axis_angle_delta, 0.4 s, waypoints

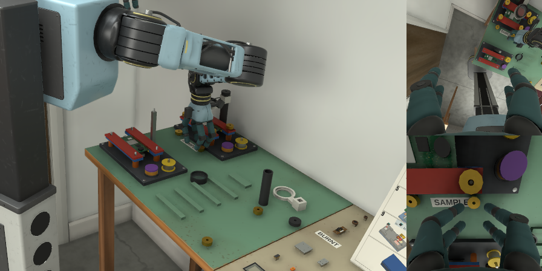R 482 -157 40, 0 0 -100, -38 -93 0, 33, tips 19 -24 131, 19 25 131, -19 24 131, -19 -24 131. L 397 107 438, 0 0 -100, 0 -100 0, 112, tips 19 66 131, 19 -66 131, -19 -66 131, -19 66 131. Base. Camera -736 -825 759, 79 42 -45, 50 -86 8

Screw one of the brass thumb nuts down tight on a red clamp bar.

right position: 0.0 0.1 -2.3; rotation: 0.40 -0.92 -0.07 0.2; gripper: 3.3; thumb: 0.0 0.0 0.0; index: 0.0 0.0 0.0; middle: 0.0 0.0 0.0; ring: 0.0 0.0 0.0
left position: 0.0 0.0 0.0
base: 0.0 0.0 0.0
